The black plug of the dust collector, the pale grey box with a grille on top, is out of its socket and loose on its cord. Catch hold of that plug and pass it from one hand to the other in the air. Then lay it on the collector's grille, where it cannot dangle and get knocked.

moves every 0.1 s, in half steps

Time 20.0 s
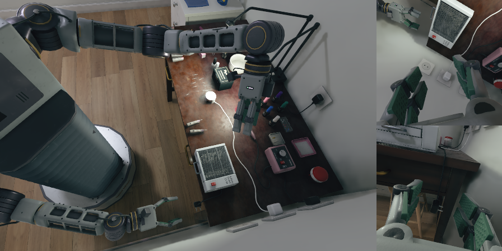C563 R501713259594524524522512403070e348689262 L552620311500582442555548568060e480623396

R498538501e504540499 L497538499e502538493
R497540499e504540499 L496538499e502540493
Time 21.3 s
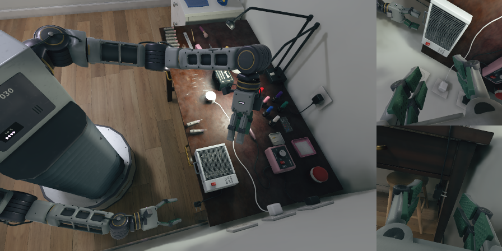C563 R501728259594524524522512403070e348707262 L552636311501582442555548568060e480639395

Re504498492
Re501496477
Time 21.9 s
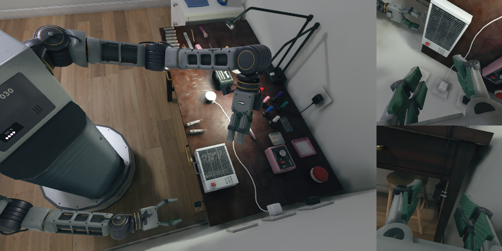C563 R501728259594524524522512403070e347705253 L552636311501582442555548568060e480639395

R500496500500500500474e505486463
R507498502501502497500e512488477
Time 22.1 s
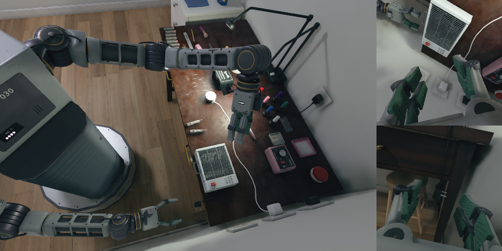C563 R501728259594524524522512403067e347704249 L552636311501582442555548568060e480639395

R516502505
R533504511501502496500
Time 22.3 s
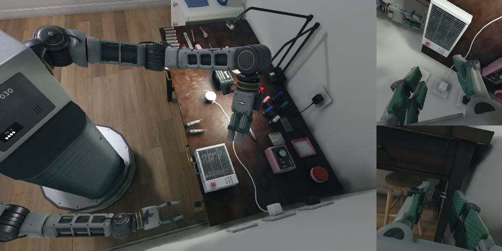C563 R503729260595523523521512403044e349703249 L552636311501582442555548568060e480639395

R548506512502502493500
R557510513504502492500
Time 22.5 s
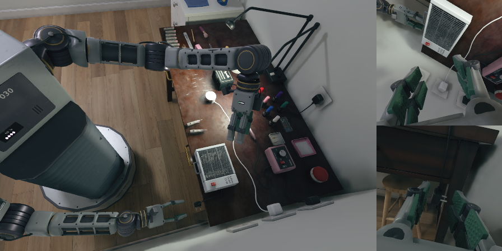C563 R509730261595520523521512403044e354701250 L552636311501582442555548568060e480639395

R561512514502502493500
R555510516
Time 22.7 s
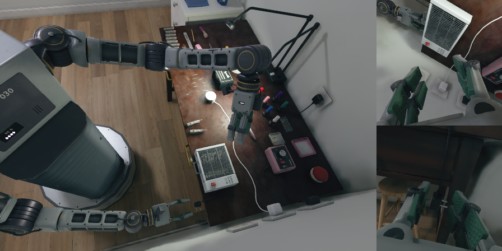C563 R516732262596518522520513403044e362700255 L552636311501582442555548568060e480639395

R547508514501500497500
R535504510
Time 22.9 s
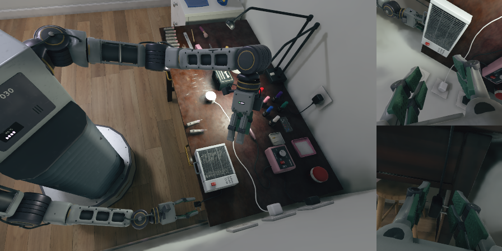C563 R521733263596517522520513403044e369698260 L552636311501582442555548568060e480639395

R522502510
R512498505
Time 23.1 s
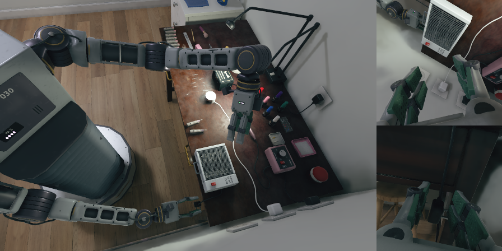C563 R524733264596517522520513403044e372696263 L552636311501582442555548568060e480639395

R505498503
hold
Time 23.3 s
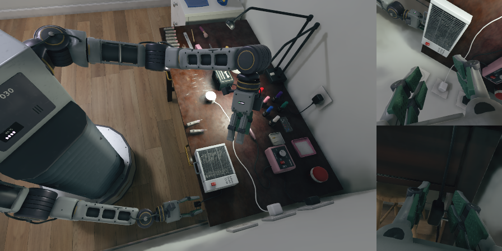C563 R525734265596517522520513403044e374695263 L552636311501582442555548568060e480639395

hold
R498494501500500500460
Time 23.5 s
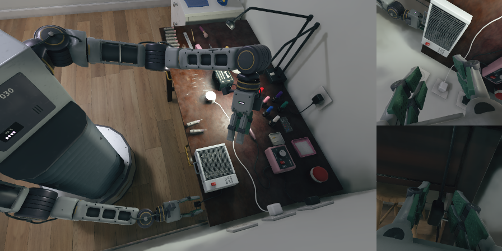C563 R525734265596517522520513403044e374695263 L552636311501582442555548568060e480639395

R498496501500500500460
R498496501500500500460
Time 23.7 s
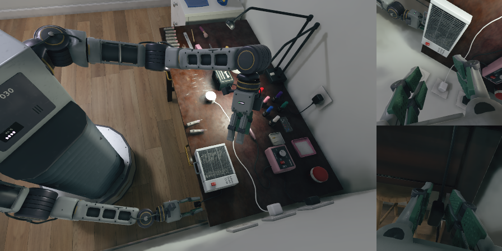C563 R525734265596517522520513403026e374695263 L552636311501582442555548568060e480639395

hold
hold
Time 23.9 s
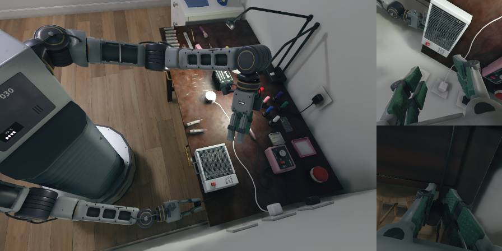C563 R526734265596517522520513403023e374695263 L552636311501582442555548568060e480639395

hold
hold
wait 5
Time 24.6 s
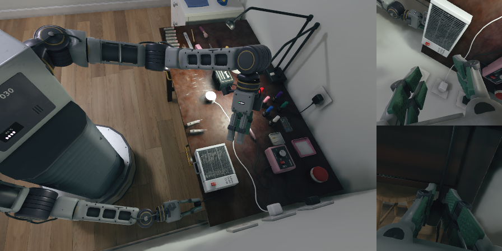C563 R526734265596517522520513403023e374695263 L552636311501582442555548568060e480639395

R490486501
R485476505
